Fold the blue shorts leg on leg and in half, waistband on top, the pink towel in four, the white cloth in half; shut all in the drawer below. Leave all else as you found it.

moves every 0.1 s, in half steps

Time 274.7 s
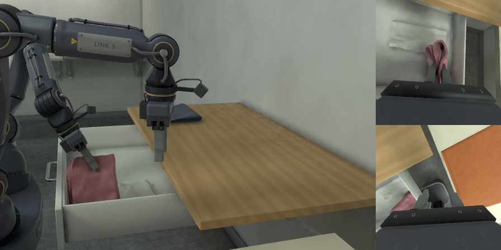C516 R486575453500600500493500400050e409508442 L435613523554584497527479406012e372513575

L489524535491502500500
L488524532491502500500
L487524531490502502500
L487524530491502504500
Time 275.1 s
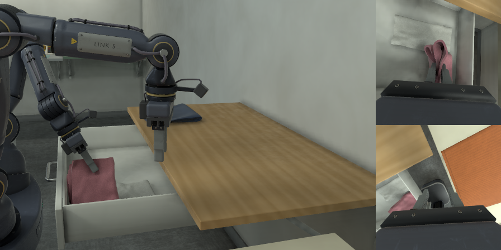C516 R487575453500600500493500400050e409508442 L433619530553584490526473407012e367512577

L487526530491502504500
L490526529491502504500
L488526528491502504500
L488528528489502504500
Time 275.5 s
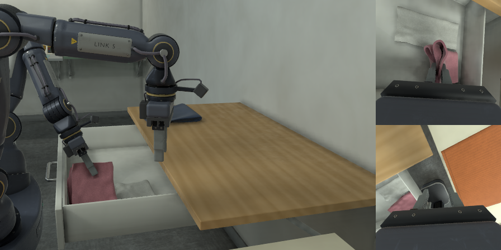C516 R487575453500600500493500400050e409508442 L431625537550585484526468409012e366513579

L488526528489502504500
L489526530491502504500
L490526529491502504500
L490526529491502504500
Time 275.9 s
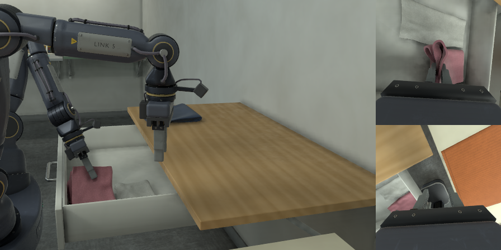C516 R487575453500600500493500400050e409508442 L429631543547586478526463411012e366516584

L490526529492504507500
L491526527492504507500
L493526528495504506500e528496485
L490528529494504508500e536494478
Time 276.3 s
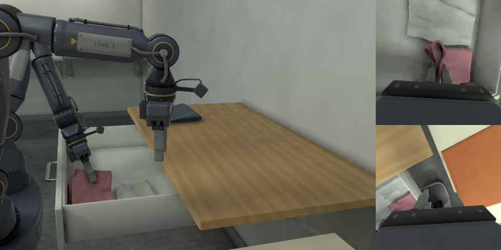C516 R486575453500600500493500400050e409508442 L427637549541587472525460412012e370517584

L490526529494504508500e537498485
L489526526494502508500e532506498
L491520522495502506500
L492516516496502504500
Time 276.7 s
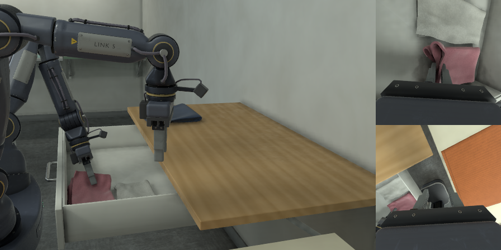C516 R487575453500600500493500400050e409508442 L425642555536588468525458413012e376517582

L494512513496502503500
hold
hold
L498498499
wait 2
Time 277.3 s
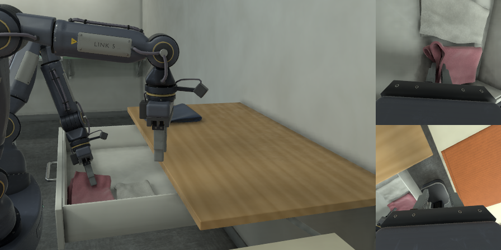C516 R486575453500600500493500400050e409508442 L425643556535588467525457413012e378518583

L498500499500500500533
hold
hold
L500498500
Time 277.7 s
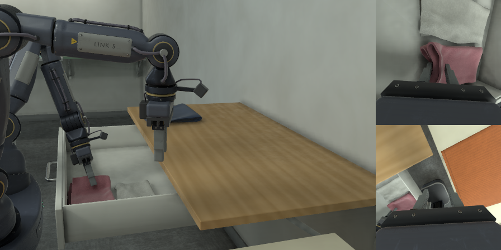C516 R486575453500600500493500400050e409508442 L425643556535588467525458413040e378518583

hold
hold
hold
L497500501
L496500503
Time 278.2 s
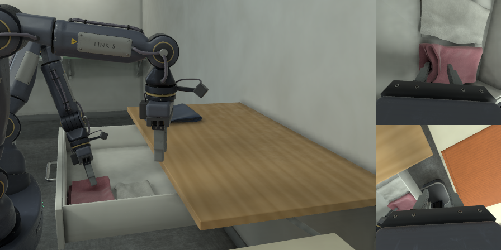C516 R486575453500600500493500400050e409508442 L425643556535588467525457413045e378518583

L497500505
L496500507
L495500511
L494498513
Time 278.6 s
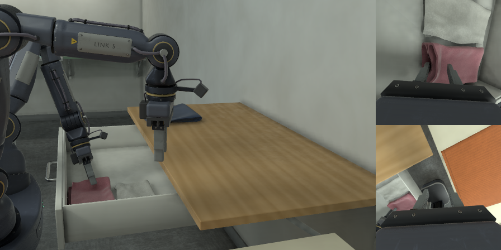C516 R486575453500600500493500400050e409508442 L424643558535588467525457413045e377518583

L495498515
L495498515
L492498521
L489496526
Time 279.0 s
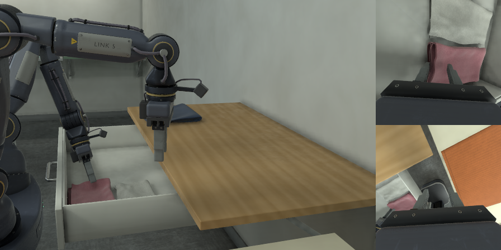C516 R487575453500600500493500400050e409508442 L423643563535588467525457413045e376518583

L489496530
L490494533
L489492535502500501500
L491490536504500502500
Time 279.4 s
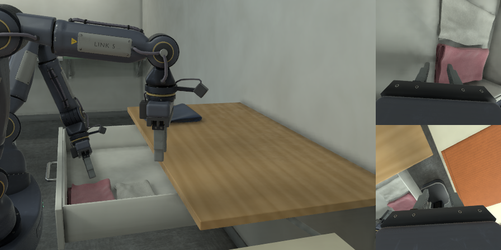C516 R486575453500600500493500400050e409508442 L421642570534588468525458413045e374517582

L491484536505500503500
L492476538507500504500
L493470537509502504500
L494466535509502504500
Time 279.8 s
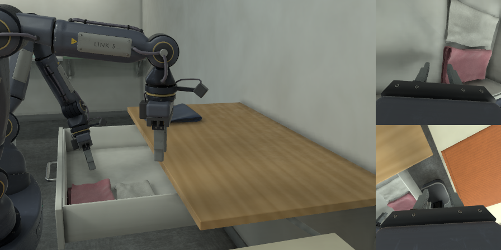C516 R486575453500600500493500400050e409508442 L419636578532591472525464410045e371514578

L494460530511500505500
L496458527513500506500
L499462520511500505500
L500468513508502506500e488488474
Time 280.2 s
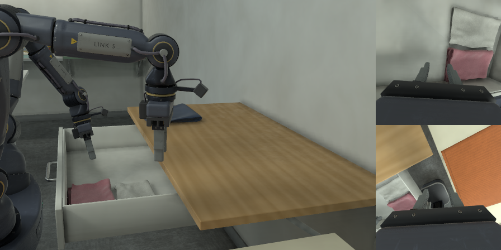C516 R486575453500600500493500400050e409508442 L419628584528594479527472408045e363510572

L499472511506502505500e504488466
L500472509506502505500e509486460
L500468509507500504500e507488454
L502462510509500504500e507486450
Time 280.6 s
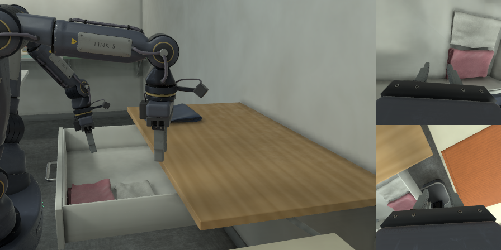C516 R487575453500600500493500400050e409508442 L419622586525596484527477406045e364507564

L503460508509500504500e506488452
L501464507507500504500e505492458
R498500499 L500472504505500503500e503496468
L499486502e504498484
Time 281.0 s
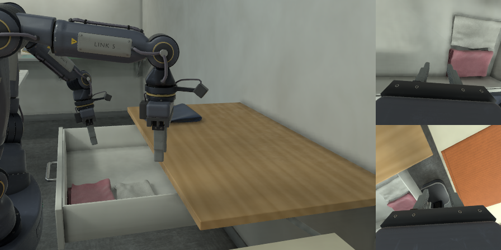C516 R486575453500600500493500400050e409508442 L420615587522597488527483405045e365505555

hold
hold
L498498499
hold
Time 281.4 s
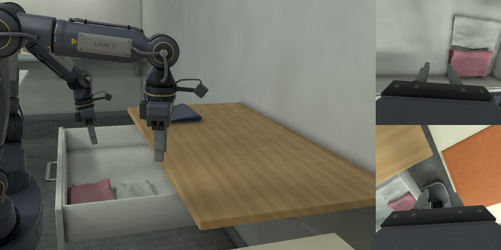C516 R487575453500600500493500400050e409508442 L420615587522597488528483405045e365505555

hold
B499502500
B495511500
B488525501
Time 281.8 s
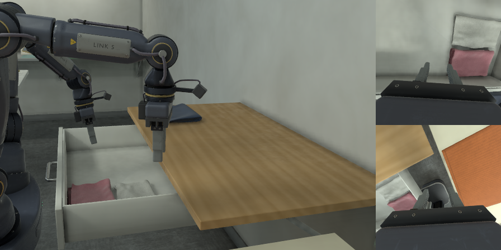C516 R485575454499600500493500400050e408507443 L418615589521597489528483405045e363505556

B482536501
B479542501
B481539501
B486529501
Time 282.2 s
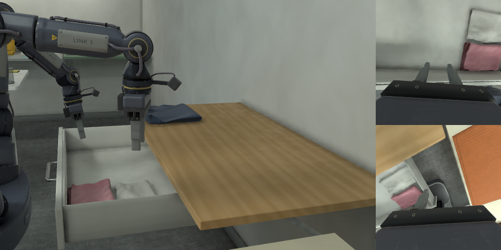C516 R471575470500600500494500400050e396507457 L404615604522597488528482406045e351505569

B493514500
B499505500
B501505500
B501512500
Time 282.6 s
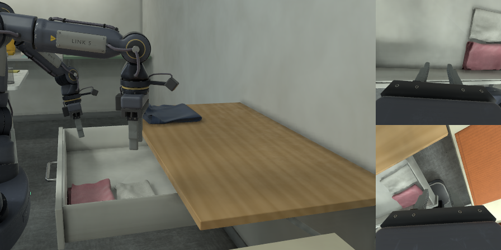C516 R471575472500600500494500400050e393508461 L403615606522597489528483406045e348505573

B501518500
B501523500
B501528500
B501533500
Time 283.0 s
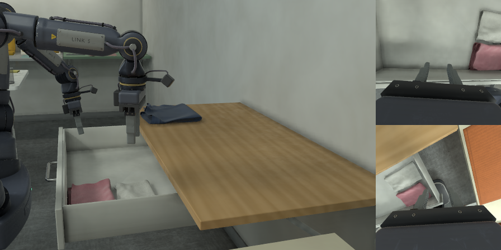C516 R468575483500600500494500400050e391508470 L400615617522597489528483406045e346505583

B501538500
B502543500
B502546500
B502551500
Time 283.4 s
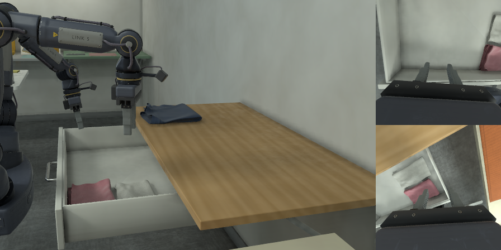C516 R463575501500600500494500400050e386508487 L396615636522597489528483406045e341505600

B502554500
B502557500
B502562500
B503565500
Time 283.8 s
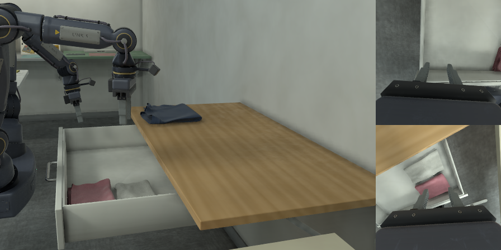C516 R457575526500600500494500400050e380508511 L389615660522597489528483406045e335505624

B503568499
B503569500
B503572500
B503573500
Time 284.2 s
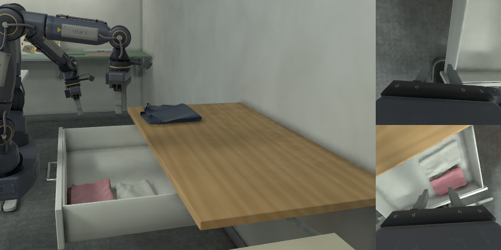C516 R449575555500600500494500400050e373508540 L382615690522597489528483406045e328505653

B503574500
B503573500
B503574500
B503577500
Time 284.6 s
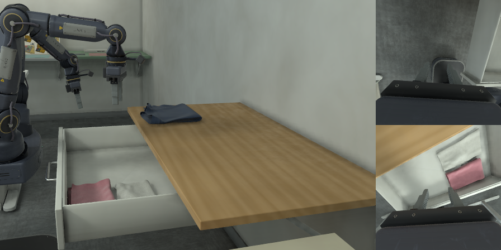C516 R441575586500600500494500400050e365508571 L374615721522597489528483406045e320505684

B503576500
B503574500
B502571500
B502570500
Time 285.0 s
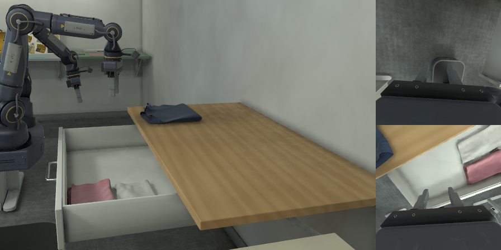C516 R433575617500600500494500400050e357507602 L366615752522597489528483406045e312505715

B503570500
B503566500
B503564500
B502560500
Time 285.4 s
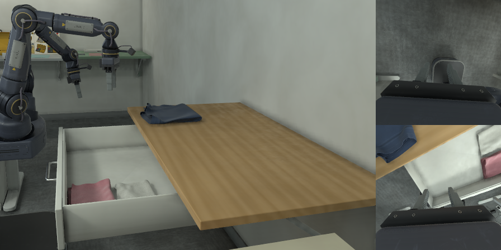C516 R426575645500600500494500400050e350508631 L359615780522597488528482406045e305505744

B502558500
B502554500
B502551500
B502545500
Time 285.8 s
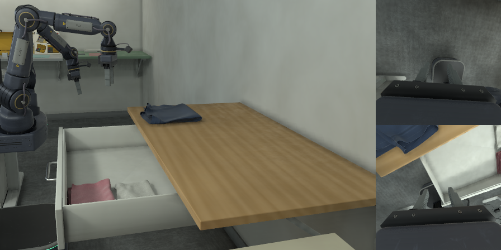C516 R421575668500600500494500400050e344508654 L354615802522597488528482406045e299505766

B502541499
B502537500
B501532500
B501526500
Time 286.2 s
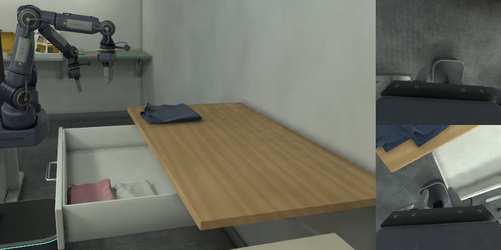C516 R417575682500600500494500400050e340507669 L350615817522597488528482406045e295505782

B501521500
B501516500
B500511500
B500506500
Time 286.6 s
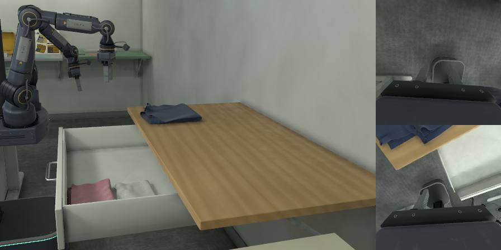C516 R416575688500600500494500400050e339507676 L348615823522597488528482406045e294505789

B503502499
B511501495
B521501490
B532502486
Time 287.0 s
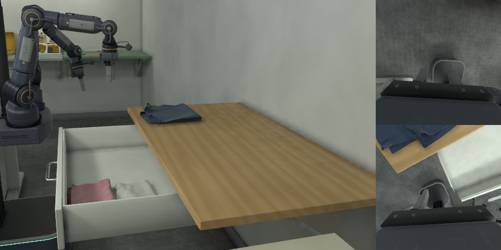C516 R420575688500600500492500400050e342508678 L356615823522597488526483405045e299505791

B542503482
B550503478
B556503475
B561504473
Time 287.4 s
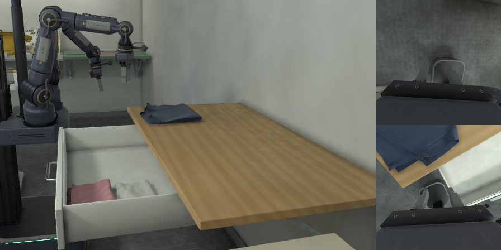C516 R439575686500600500485500401050e359508681 L384615826521597487519483403045e323505797

B566504471
B568504471
B567504471
B564504472
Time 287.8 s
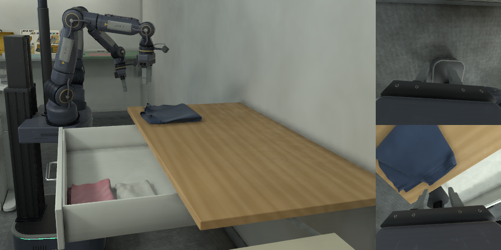C516 R463575682500600500476500403050e382508684 L420615826519597485511483402045e356505803

B561504473
B556504475
B547503479
B539503483
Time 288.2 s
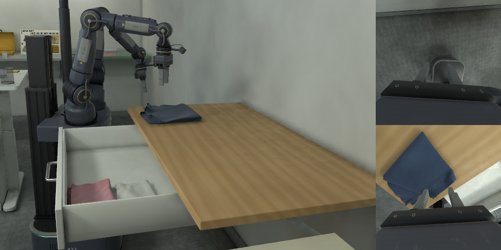C516 R481575677500600500470500405050e401507685 L448615824518597483504483402045e384505805

B529502488
B518501492
hold
hold
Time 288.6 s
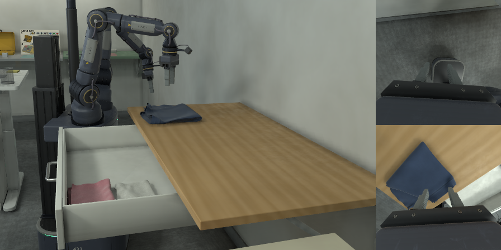C516 R486575676500600500468500405050e408507685 L456615823518597483502483402045e394505806

hold
hold
hold
hold
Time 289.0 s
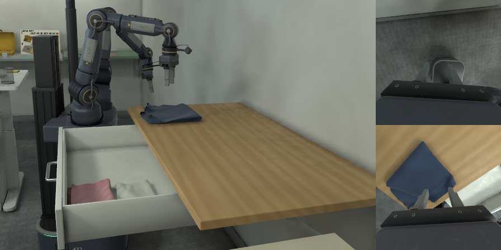C516 R486575676500600500468500405050e408508685 L456615823518597483502483402045e394505806

hold
R500498500500494500510 L501494494500502500515
R504500502500488500500 L502486487502506501500e504498478
R506500501502482501500 L505480480504510502500e508498457
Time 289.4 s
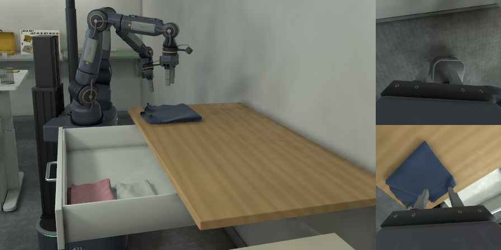C516 R486575676500600500474500404050e409508685 L457613821517597483499483401047e395505804

R509500500501476503500 L507474472505514503500e509498446
R513502502501470503500 L511470465505516503500e509500442
R513502504502466501500 L513468460504518504500e511502438
R514504503500466500500 L516470459504520504500e512506439
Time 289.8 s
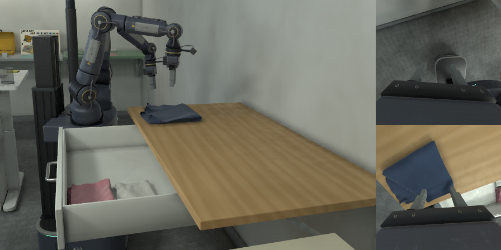C516 R489576676498600501496501400060e413509686 L460607814512598485487487402060e396505791

R514504503499464502500 L517472457505520503500e512508436
R516506504501464503500 L516472454505520503500e512510436
R514508503501464503500 L518474455504520504500e512512441
R514508503501464503500 L519476453504520504500e516516441
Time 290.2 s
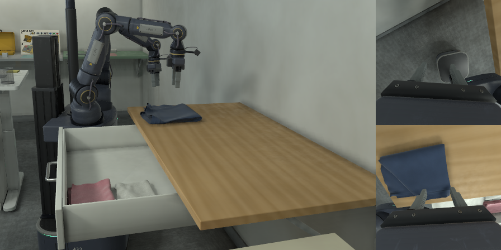C516 R493578677496600500523501403060e417511686 L464601804507599488473491404060e399507778

R515508505502464501500 L519480453504518504500e516520441
R516508504502464501500 L520482452505520503500e519524436
R516510504499466502500 L521482453505520503500e520528434
R516510504499466502500 L522484451504520504500e516524450
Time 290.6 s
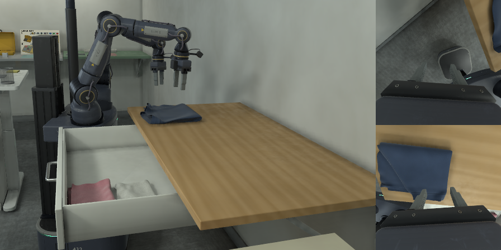C516 R497580678494600499548502412060e422513687 L469598793503600492459494409060e402512763

R515510505502464501500 L522488451504518504500
R513512504501464503500 L522488451505518503500
R516512504501464503500 L523490449505520503500
R516512504501466503500 L525492450504520504500
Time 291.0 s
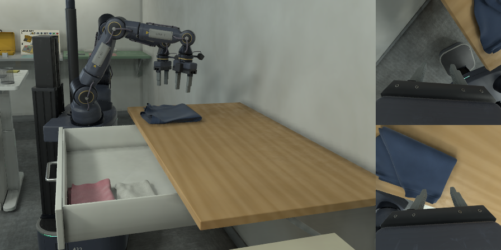C516 R501583678492600499570505429060e427515687 L474595782499600496446496416060e404516757

R515512505502466501500 L526494448504520504500
R515512505502464501500 L524496447503520504500
R515512505501464503500 L524498447501520503500
R515514505501466503500 L527500446498522504500
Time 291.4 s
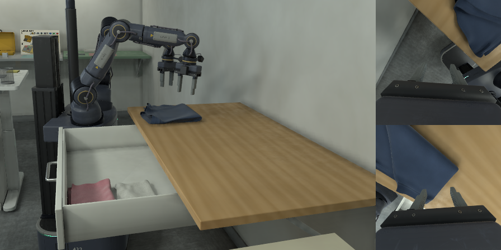C516 R505586679491600498586507450060e431518687 L480595770496600499434496425060e408519753

R516516508503466504500 L529502443496524503500
R516518508504466504500 L530504439496524504500
R516522508504464504500 L531506437496526504500
R516524508503464504500 L534508436494526504500
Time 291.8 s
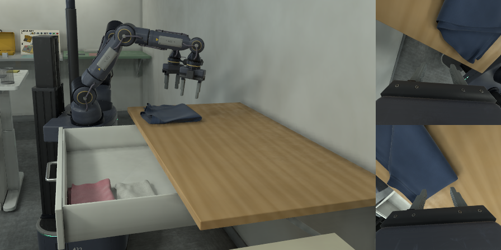C516 R509590681488599498596511474060e437522686 L487596757492600497422492439060e414523751

R514524512503464504500 L532508436494524504500
R514524512503466504500 L532510436496524504500
R516526513503464504500 L536514433496524504500
R516528513503464504500 L538516432494524504500
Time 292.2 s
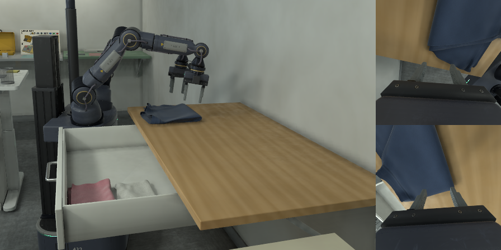C516 R512596683486599496599514501060e442526687 L495599742487599496412487454060e423530748

R517530511504466504500 L538516434494524504500
R514528512503470504500 L533516438496522503500
R511524510503474504500 L529516445496520503500
R507516508502478501500 L521512459496516503500
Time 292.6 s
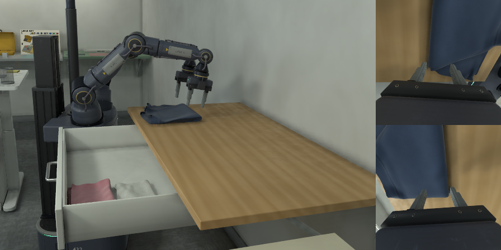C516 R516602685483598496596517523060e447531687 L503603729484599496406483469060e434541747

R506510505502486501500 L513508475497510501500
L506502487
R498500504500498500500 L502500496
hold
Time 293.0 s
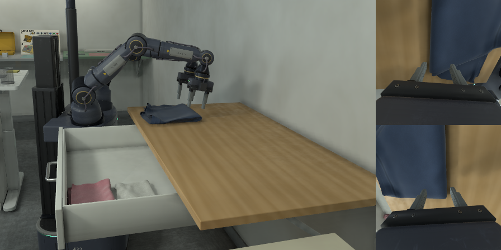C516 R516603685483598495595517528060e448533687 L504603727483598496405483472060e437544747

hold
hold
hold
R497498501 L498498504
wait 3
R497502501 L496502503
R497506501 L496506503
